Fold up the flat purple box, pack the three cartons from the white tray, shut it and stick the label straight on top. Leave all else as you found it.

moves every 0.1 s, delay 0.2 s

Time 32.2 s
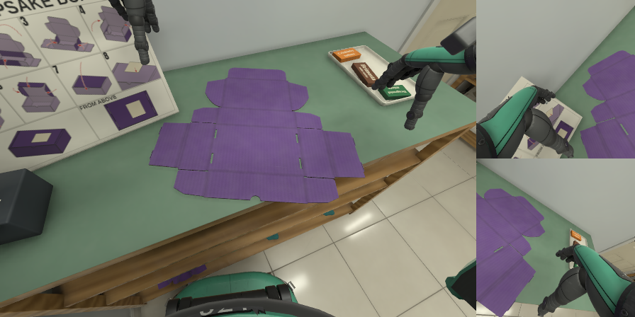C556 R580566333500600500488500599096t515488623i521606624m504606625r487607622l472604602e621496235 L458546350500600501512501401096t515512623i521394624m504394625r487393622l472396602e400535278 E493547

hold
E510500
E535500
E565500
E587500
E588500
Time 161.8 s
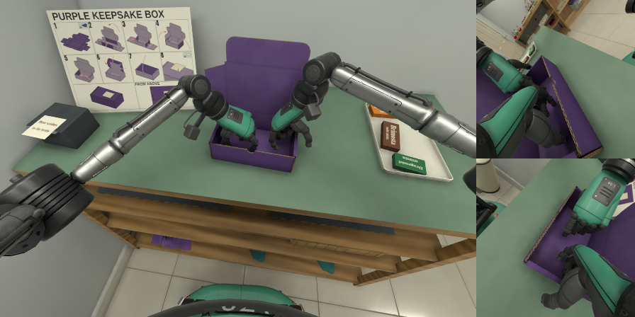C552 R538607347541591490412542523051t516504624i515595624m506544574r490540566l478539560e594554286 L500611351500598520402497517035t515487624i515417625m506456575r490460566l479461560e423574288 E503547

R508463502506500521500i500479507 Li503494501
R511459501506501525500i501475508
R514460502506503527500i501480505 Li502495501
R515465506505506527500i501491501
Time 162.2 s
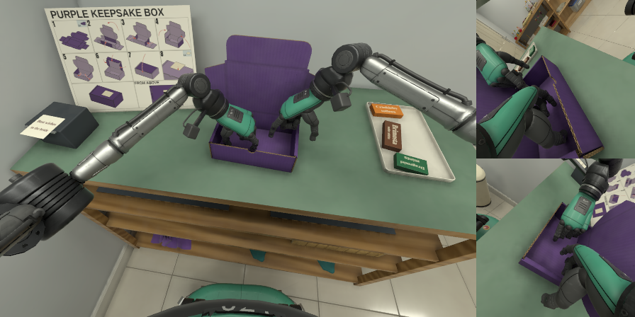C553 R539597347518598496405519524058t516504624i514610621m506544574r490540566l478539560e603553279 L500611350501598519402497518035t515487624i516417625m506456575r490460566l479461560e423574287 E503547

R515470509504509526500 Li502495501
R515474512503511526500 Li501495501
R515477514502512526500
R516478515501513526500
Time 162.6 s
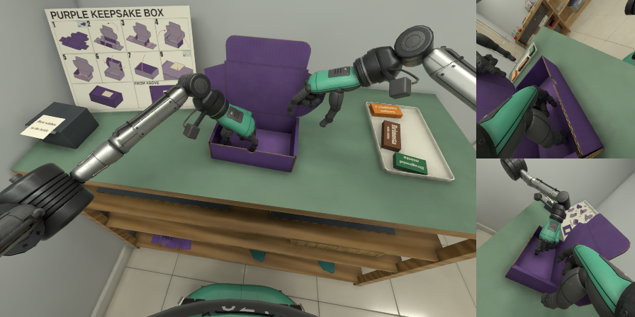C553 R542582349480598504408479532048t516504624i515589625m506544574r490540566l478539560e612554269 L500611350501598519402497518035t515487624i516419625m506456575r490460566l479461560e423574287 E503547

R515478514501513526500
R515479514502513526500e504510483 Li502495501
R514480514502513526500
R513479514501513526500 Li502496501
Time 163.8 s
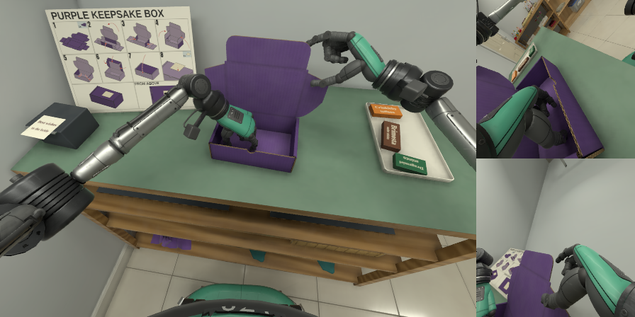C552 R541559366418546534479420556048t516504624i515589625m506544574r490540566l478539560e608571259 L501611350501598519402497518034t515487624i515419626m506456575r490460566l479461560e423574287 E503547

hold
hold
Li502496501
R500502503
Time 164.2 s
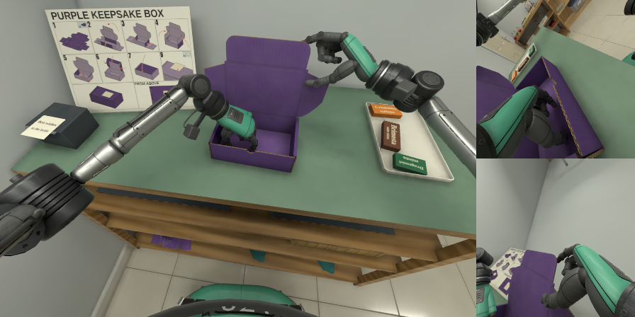C553 R540559367418546535479420556048t516504624i515589625m506544574r490540566l478539560e607571259 L500611350501598519402497518034t515487624i515419625m506456575r490460566l479461560e423574287 E503547

hold
Li502497501
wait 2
R499501502504497496500
R497500502509493491500
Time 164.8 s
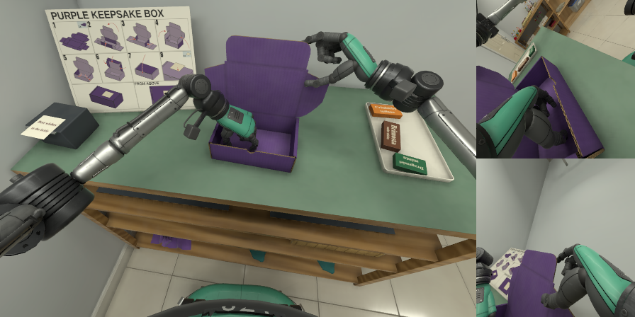C553 R540559367418546535479420556048t516504624i515589625m506544574r490540566l478539560e607571260 L501611350501598519402497518034t515487624i515419625m506456575r490460566l479461560e423574287 E503547

R496500502512492489500
R496500501512492489500
R496500501511492489500
R496500501511491489500
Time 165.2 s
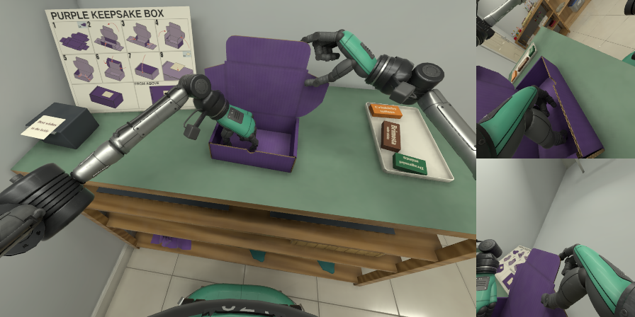C553 R538559367421551534464417542048t516504624i515589625m506544574r490540566l478539560e605571263 L501611350501598519402497518034t515487624i515419625m506456575r490460566l479461560e423574287 E503547

R496501500512492489500
R497502499512492490500
R497503498513492490500t497502501e499495507
R496504497514492490500t495502501 Li502497502
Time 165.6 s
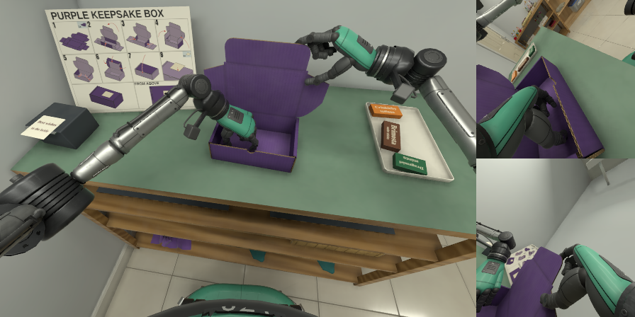C553 R537559366425557534447418522049t518503624i515590625m506544574r490540566l478539560e603569267 L501611350501598519402497518034t515487624i515420625m506456575r490460566l479461560e423574287 E503547

R496505497513493490500i501499501
R496506497513494489500t492501500i502498501
R495507498513494487500t490500500
R496508499512495486500t492501500i502495501 Li503496500
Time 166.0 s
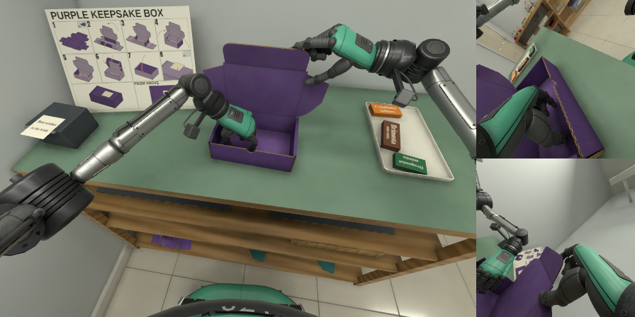C552 R536559363430560538435424500047t522505625i513591625m506544574r490540566l478539560e603567270 L501611350501598519402497518033t515487624i515421626m506456575r490460566l479461560e423574287 E503547

R496510499512497485500t493505500i502491501m500500498r500501498l501501498
R496512499511498484500t494509499i502487500m500500497r500500497 Li503496500
R496514499509500483500i503487500m500500497r500500497l501501497
R496514499508502482500i503490500m500500497r500500497
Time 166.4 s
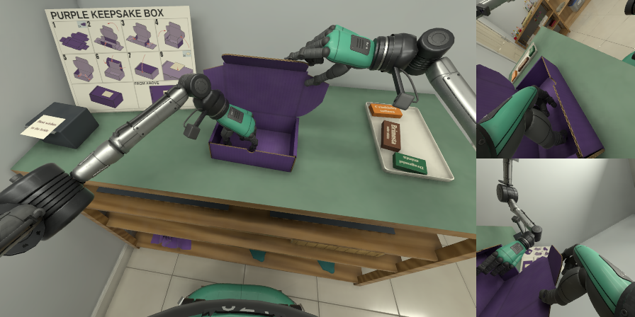C553 R535561361440566545422439484043t522509625i513590625m506544573r490540565l479539558e604565270 L500611350501598519402497518034t515487624i515420625m506456575r490460566l479461560e423574287 E503547

R496515500507504482500i502490500m500500497r500500497l500500498e511488496
R497514502505505483500t499496500i502497501m500500497r500500497l500500498e510487497
R499511501504505485500t499490500i501504500m500500505r500500505l500500503
R502507498503505487500t499489500i502507500r500501504l500500503
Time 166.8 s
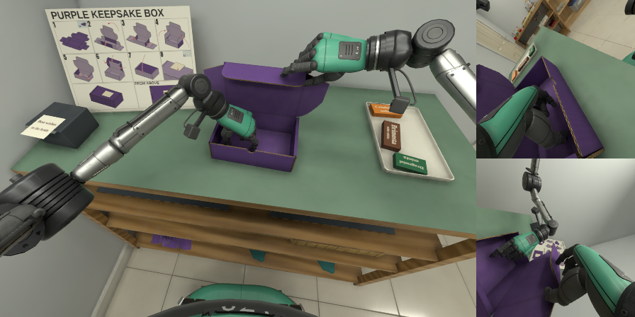C553 R534565360458572555410462481033t516515624i514584625m506544569r490540561l479540555e608562268 L501611350501598519402497518034t515487624i515419625m506456575r490460566l479461560e423574287 E503547

R510499493501504492500t498490500i502506500r500501504l500500503
R519491489t498492500r500500502
R532491488t498496500i502498501l500500501 Li502498501
R541495489499500499500t500501500i502496501l500499501
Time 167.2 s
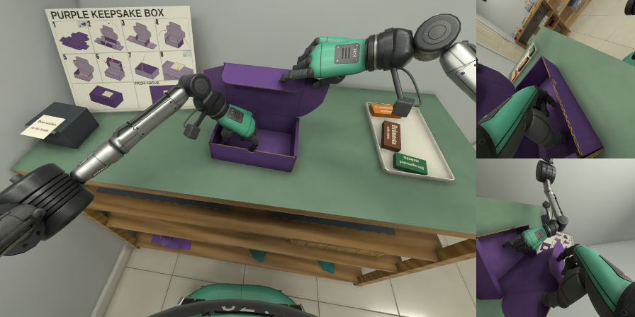C553 R537565357472575560404476486050t515504624i514594625m506544574r490541565l479540558e612557266 L501611350501598519402497518034t515487624i515419625m506456575r490460566l479461560e423574287 E503547

R541499492i502495501
R534500495t501503500i501494501 Li502498501
R520501498
Rt500501500i499499500e503495496
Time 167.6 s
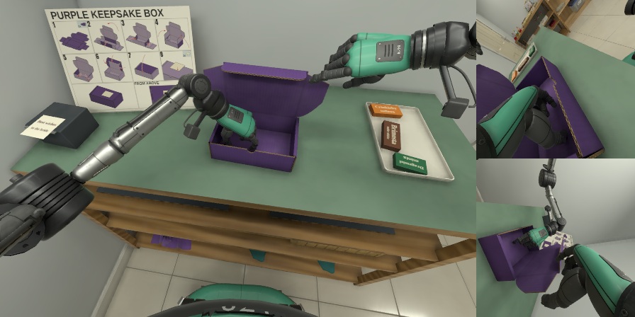C553 R553562353473575560404477486049t515503624i516591626m506544574r490540566l478539560e618553257 L501611350501598519402497518034t515487624i515420625m506456575r490460566l479461560e423574287 E503547

hold
R500501503500500500500
hold
R500501502
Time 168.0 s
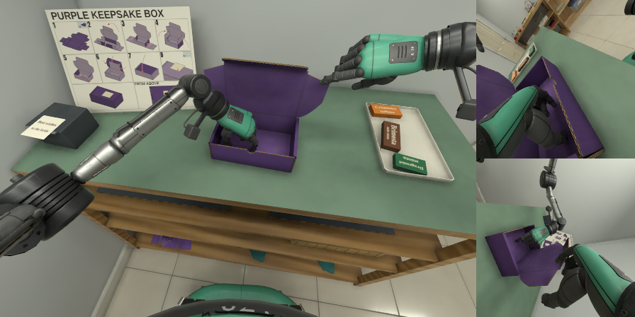C553 R556562352473575560404477486047t515504624i516589626m506544574r490540566l478539560e620552254 L501611350501598519402497518034t515487624i515420625m506456575r490460566l479461560e423574287 E503547

R501501501498501500500t500502500i499499500 L497513500
R508503495492506502500t500504500i499497500 L497500499
R515504488485512504500t500504500 L497485499
R518504483481515505500t500504500i500497500 L499467499
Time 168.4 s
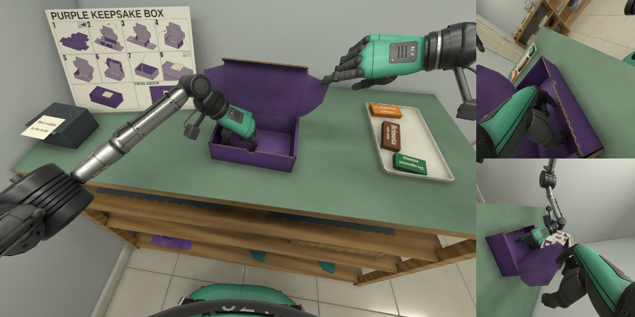C553 R556562351474576559404476488046t515505624i515588626m506544574r490540566l478539560e620552254 L500611350500598519402497518034t515487624i515419625m506456575r490460566l479461560e423574287 E503547

R519503481480516505500t500499500i500501500 L499455498i499502500e496482511
R520504481480516505500t501507500i501494500m500500499r500500499l501500499 L497453498i498502499
R521506482480516505500t500501500i500500499m499500500l501500500 L492456501499498499500i498502499
R526509486479516504500t500504500i500498500 L479463508496495496500
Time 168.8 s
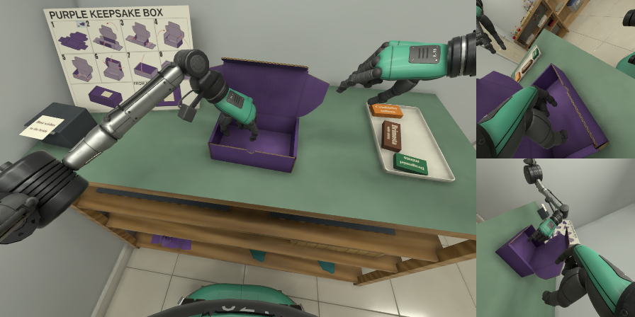C553 R565565343479589541406470517041t515508624i515586626m506544574r490540566l478539560e624546246 L499597349497598519402494518035t515487624i516418626m506456575r490460566l479461560e422569289 E503547

R532512492480515503500t500498500i500501500 L464471515494492493500
R540518505486510498500t500498500m501500500 L454479520493490491500
R545523518492504494500 L451483521493489490500
R547526528497500491500 L451485521493489490500
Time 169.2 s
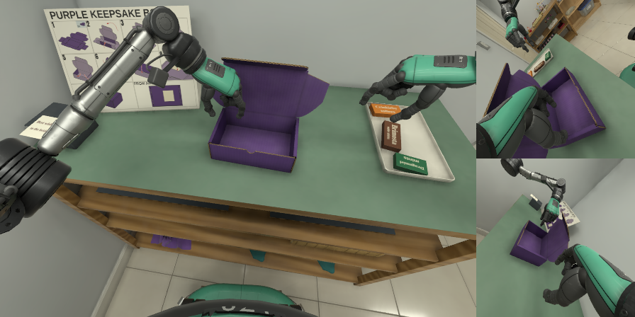C553 R577569338481596519415474546038t515511625i515584626m506544574r490540566l479539559e627539239 L489581352503599513400502510034t515487624i515420625m506456575r490460566l479461560e417564291 E503547

R548527532500497490500e487517533 L453485521493489491500
R547527533501496489500e485512537 L460487518494490492500
R547527533501496489500 L469490513496493494500
R545528533502496489500 L483496506498496497500
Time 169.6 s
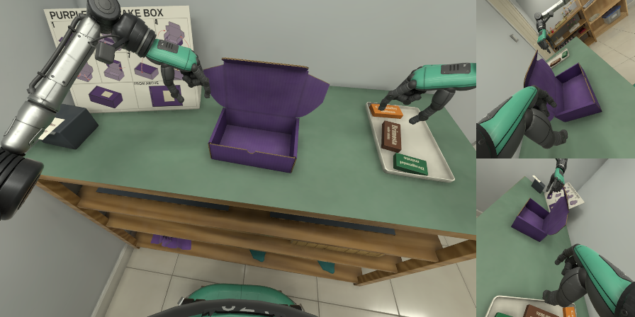C553 R598581349492599514412487546039t515510624i515584626m507544574r490540566l479539559e623546249 L468575361516599504402517492034t515487624i515420625m506456575r490460566l479461560e410561288 E503547

R541529530502496490500 L494498502
R526531519501497493500 L500500500
R511529508501498496500
R503518502501499497500
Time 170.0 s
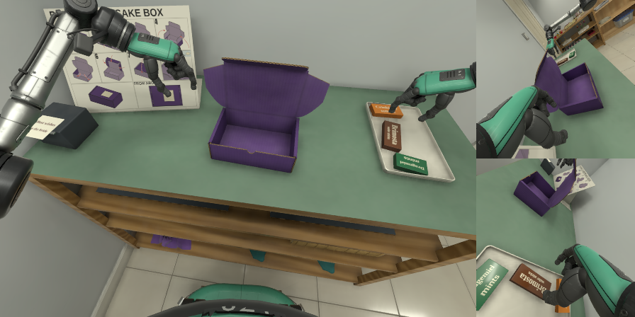C553 R616593361504599515409497541039t515510624i515584626m507544574r490540566l479539559e614549266 L462573363520598503403521487034t515487624i515420625m506456575r490460566l479461560e408560287 E503547

R500506501
hold
hold
hold
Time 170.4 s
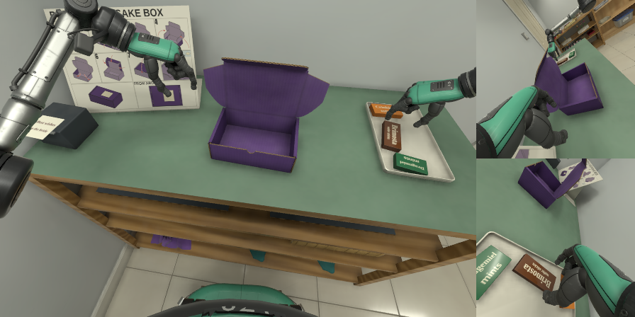C553 R617599363507599516408500540039t515510624i515584626m507544574r490540566l479539559e611550270 L462573363520598503403520487034t515487624i515420625m506456575r490460566l479461560e408560288 E503547

hold
R500499499
R500498497
hold
hold
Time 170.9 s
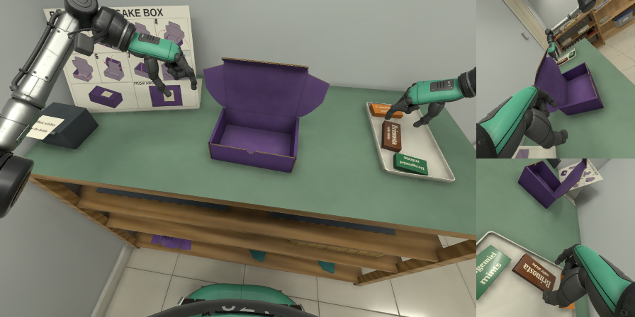C553 R617599362507598516408500540039t515510624i515584626m507544574r490540566l479539559e611550270 L462573363520598503403520487034t515487624i515420625m506456575r490460566l479461560e408560287 E503547

hold
R498509499
R497518498
R498521498
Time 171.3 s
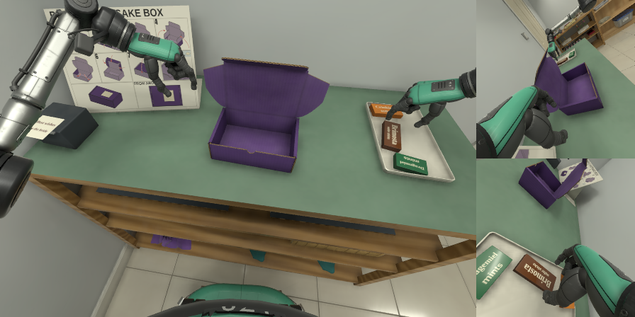C553 R617599362507598516408500540039t515510624i515584626m507544574r490540566l479539559e612551269 L462573363520598503403520487034t515487624i515420625m506456575r490460566l479461560e408560287 E503547

R500519499
R500518499
R499516500
R500509500
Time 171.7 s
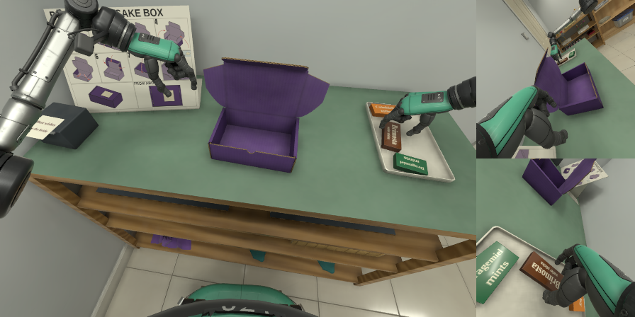C553 R617608361507599516408500540039t515510624i515584626m507544574r490540566l479539559e611554269 L462573363520598503403520487034t515487624i515420625m506456575r490460566l479461560e408560287 E503547

hold
hold
hold
Rt500502500i500498500
Rt500505500i500496500
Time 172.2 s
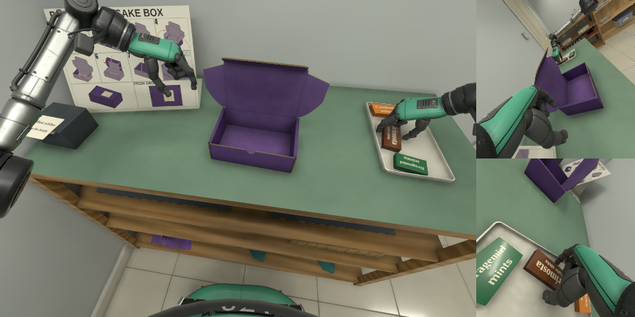C553 R617611361507598516408500540039t515510624i515584626m507544574r490540566l479539559e610555269 L462573363520598503403520487034t515487624i515420625m506456575r490460566l479461560e408560287 E503547

Ri500495500
Rt500504500i500495500
Rt500503500i500495500
Rt500503500i500495500
Rt500504500i500494500
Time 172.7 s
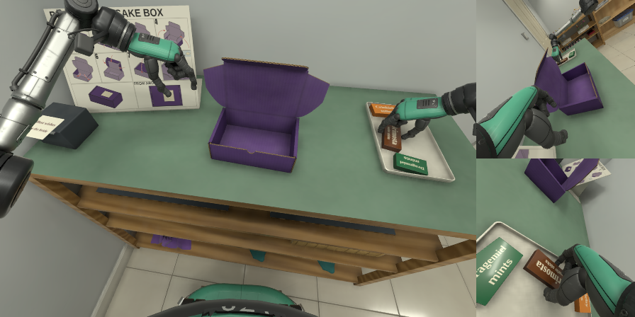C553 R617611361507598516408500540031t515515625i515578626m507544574r490540566l479539559e610555269 L462573363520598503403520487034t515487624i515420625m506456575r490460566l479461560e408560287 E503547

Rt500499500i500499500
Rt500504499i500496499
Rt501509499i501492499m500500497r500500497l500500498
Rt501511498i501490498
Rt500511498i501489498m500500497r500500497l501500497
Rm500500497r500500497
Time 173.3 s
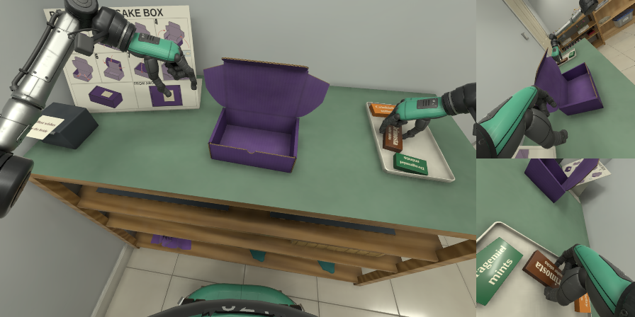C553 R617611361507598516408500540027t515517624i515574625m507544573r490540565l479539559e610555269 L462573363520598503403520487034t515487624i515420625m506456575r490460566l479461560e408560287 E503547

Rm500500497r500500497l501501497
Rt501510499m500500497r500500497
R499497500m500500497r500500497l500500498
R499484500m500500497r500501497l500500498
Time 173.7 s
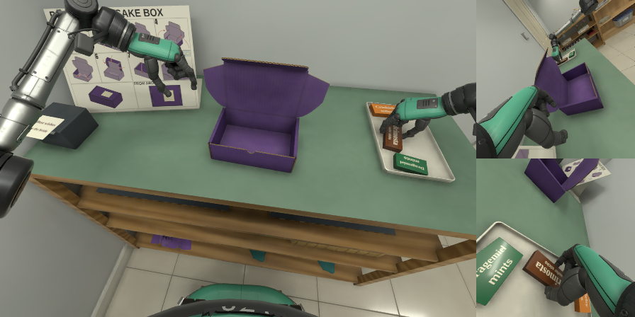C553 R617611361507598516408500540026t515518624i515573625m507544569r490540561l480539555e610555269 L462573363520598503403520487034t515487624i515420625m506456575r490460566l479461560e408560287 E503547

R499468499
R496458498500503500500m500500497l500501499e513486489
R490456496500507500500
R478466491500514500500m500501498r499501499l500501499
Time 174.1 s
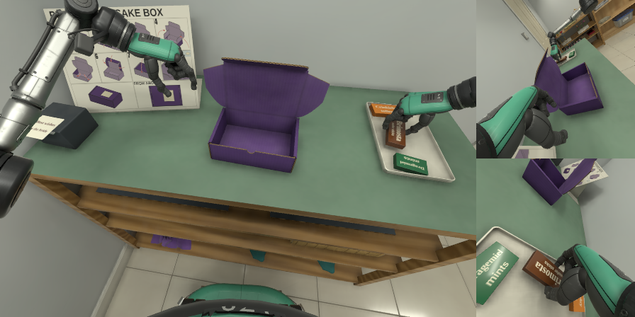C553 R616605361507598516408500540026t515518624i515573625m507544566r491541558l479540553e611553268 L462573363520598503403520487034t515487624i515420625m506456575r490460566l479461560e408560287 E503547

R467478487500521501500
R459489484500525501500
R456494483500527501500r500501499l500501499
R454497483500527502500
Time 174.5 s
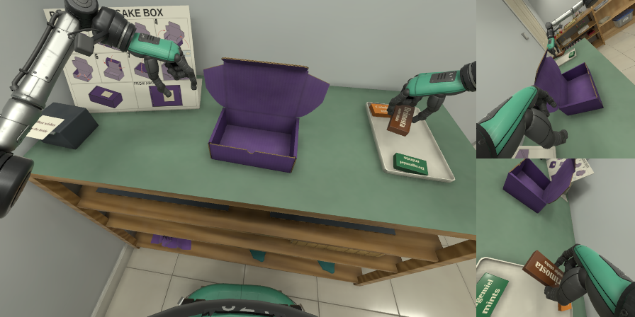C553 R609590358511598514418501558026t515518624i515573625m507545563r490542557l479541552e620549257 L462573363520598503403520487034t515487624i515420625m506456575r490460566l479461560e408560287 E503547

R455497483500527502500
R456498483500527501500
R456498484500528501500
R457498484500528501500
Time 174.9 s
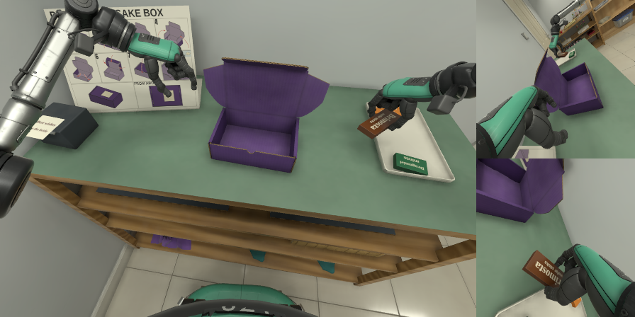C553 R591589351515598509448500585026t515518624i515573625m507545563r490542556l478542551e624545247 L462573363520598503403520487034t515487624i515420625m506456575r490460566l479461560e408560287 E503547

R458497485500528501500
R455497486500528501500e481519532
R451497488500527500500
R446497494500522500500
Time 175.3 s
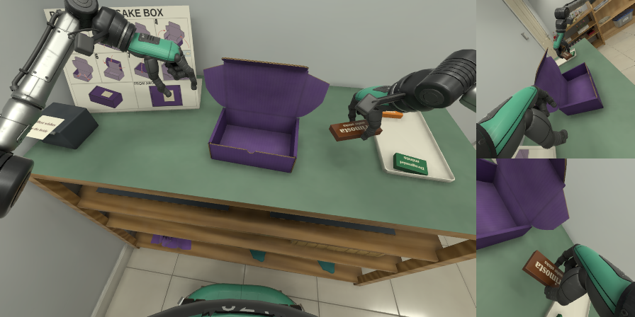C553 R572588343517598503486500599026t515518624i515573625m507545563r490542556l478542551e622550252 L462573363520598503403520487034t515487624i515420625m506456575r490460566l479461560e408560287 E503547

R441499502499516500500
R439500509499509500500
R439501514e449508542
R440502516e450503536
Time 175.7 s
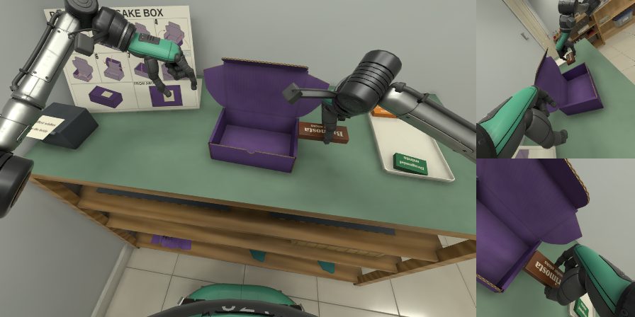C553 R550587340517599497519499598026t515518624i515573625m507545563r490542556l478542551e606560270 L462573363520598503403520487034t515487624i515420625m506456575r490460566l479461560e408560287 E503547

R442503516500500500500e449501530
R452511513e458503519
R465521511
R482532507
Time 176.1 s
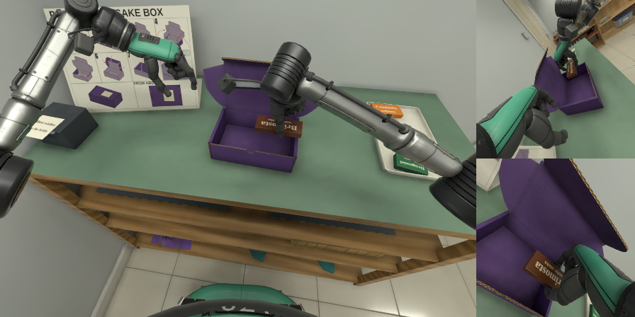C553 R524588346517598496522500598026t515518624i515573625m507545563r490542556l478542551e584562286 L462573363520598503403520487034t515487624i515420625m506456575r490460566l479461560e408560287 E503547

R494537504
R501537502
R502533501
R501525500
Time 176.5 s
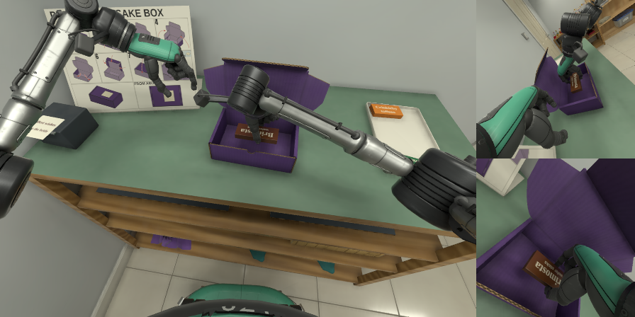C553 R514600350518598496521500598026t515518624i515573625m507545563r490542556l478542551e575566287 L462573363520598503403520487034t515487624i515420625m506456575r490460566l479461560e408560287 E503547

R500515500t499510498r500501500
R500507500
hold
hold
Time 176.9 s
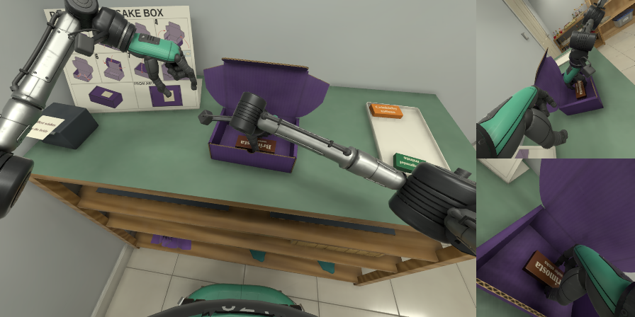C553 R514611350517598496521500598026t515518624i515573625m507545563r490543556l478542551e575570285 L462573363520598503403520487034t515487624i515420625m506456575r490460566l479461560e408560287 E503547

Rt501508499i501492499
Rt500503500i500497500
Rt500499500i500501500
Rt500499500i500501500
Rt500498500i500502500
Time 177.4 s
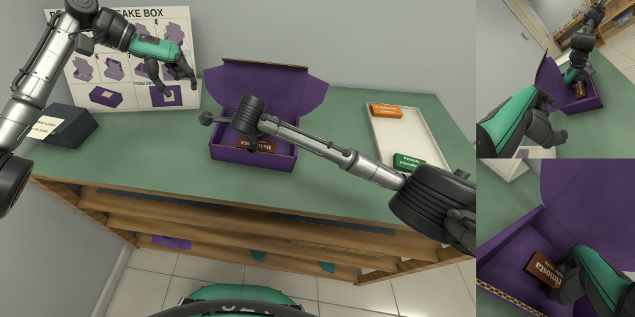C553 R514611351517598497521500598028t514517624i514574625m507545563r490543556l478542551e575570285 L462573363520598503403520487034t515487624i515420625m506456575r490460566l479461560e408560287 E503547

Rt500498500i500502500
Rt500495500i500506500m500500501r500499501l500500501
Rt501490500i501513500m500499505r500497503l500498504
Rt501490500i501514500m500500506r500498507l500499503
Rt501495500i501511499m500500506l501498505
Rm500500506r500500503l500500503
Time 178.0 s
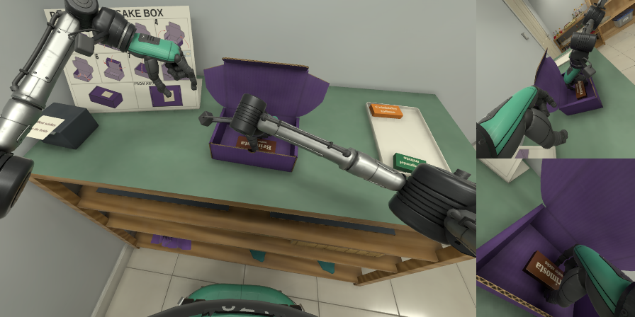C553 R514611350517598497521500598037t514511624i515581625m507544565r490542557l478541552e575570285 L462573363520598503403520487034t515487624i515420625m506456575r490460566l479461560e408560287 E503547

Ri500499500r500500502l500500503
Rt501501501i500496501m499499503r500500502l500500502
Ri500495501
R500498500m500500501r500500502
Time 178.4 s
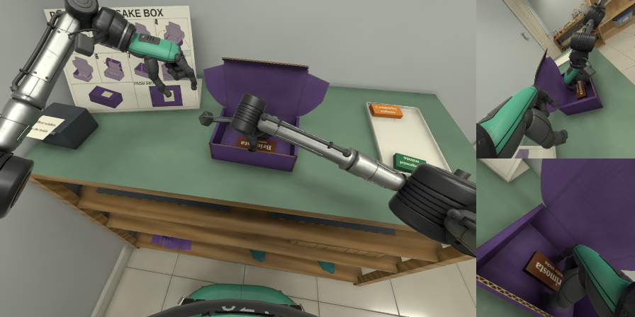C553 R514611350517598496521500598047t515505624i516591625m507544573r490541563l478540557e575570285 L462573363520598503403520487034t515487624i515420625m506456575r490460566l479461560e408560287 E503547

R500486499l501499501e502493504
R500470498t500499500i500499500e503488507
R501458497t500504500i500494500m500500498r500500499l501500500e502486509
R503454497t500501500i499500500m499500500r499500500l500500501e502485508
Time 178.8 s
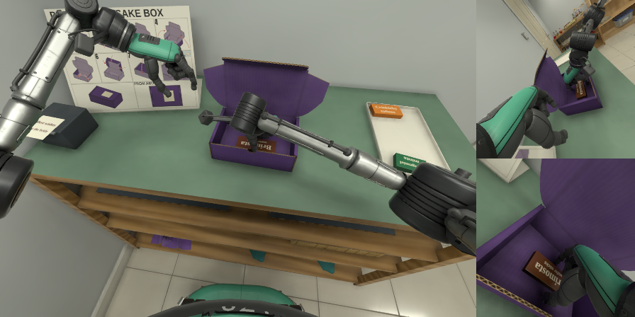C553 R514609350517598496521500598043t515506625i516586626m506544574r490540566l478539559e576569285 L462573363520598503403520487034t515487624i515420625m506456575r490460566l479461560e408560287 E503547

R518461493t500501500i500498500m500499500l500500501e514487502
R535471488i500503500m500500501r500500501
R552484485
R561492483
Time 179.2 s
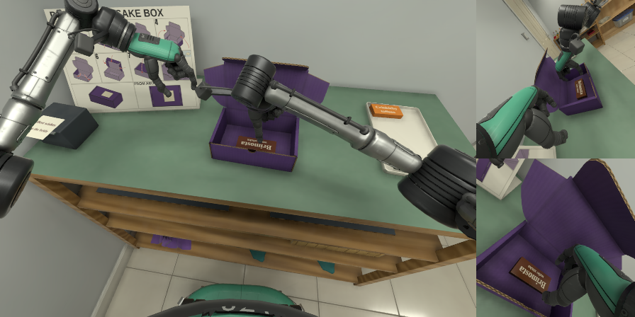C553 R517592349517598497521499598041t515508625i515584626m506543574r490540566l479539560e579563288 L463573363520598503403521487034t515487624i515420625m506456575r490460566l479461560e408560287 E503547

R565498483
R564499485e551488460
R563500496500500501500e545483460
R563500509500499502500e536482464
